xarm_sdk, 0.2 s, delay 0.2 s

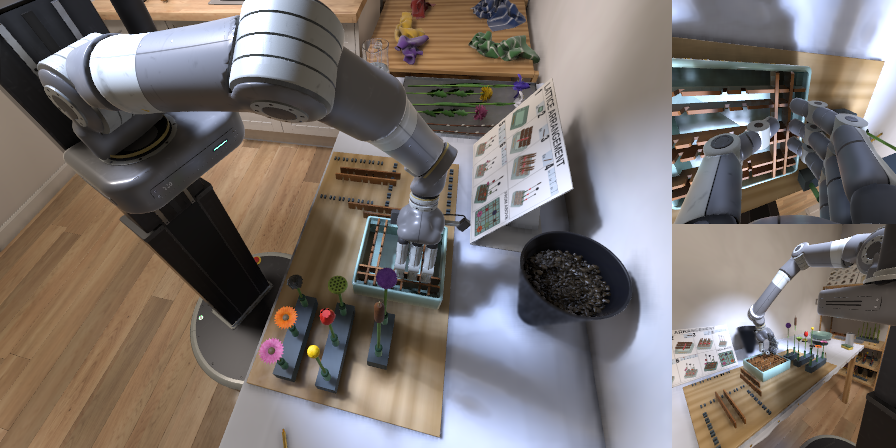R 539 232 106, 15 -33 -93, 37 -86 36, 12, tips 0 -19 176, 30 16 178, 0 16 179, -30 16 178. Base. Camera 682 -148 835, -42 42 -80, 79 60 -10
arm.set_servo_cartesian([538.9, 231.8, 106.3, 158.8, -0.3, 23.2])
arm.set_gripper_position(66)
arm.move_thumb(0.0, -18.6, 176.4)
arm.move_index(30.3, 16.2, 178.2)
arm.move_middle(0.0, 16.5, 178.5)
arm.move_ring(-30.3, 16.2, 178.0)
base.move(0.0, 0.0, 0.0)

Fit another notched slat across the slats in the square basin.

arm.set_servo_cartesian([500.5, 272.7, 129.7, 158.8, -0.2, 23.2])
arm.move_thumb(0.0, -18.3, 176.4)
arm.move_index(30.3, 16.6, 178.2)
arm.move_middle(0.0, 16.2, 178.6)
arm.move_ring(-30.3, 15.8, 178.0)
base.move(0.1, 0.0, 0.0)
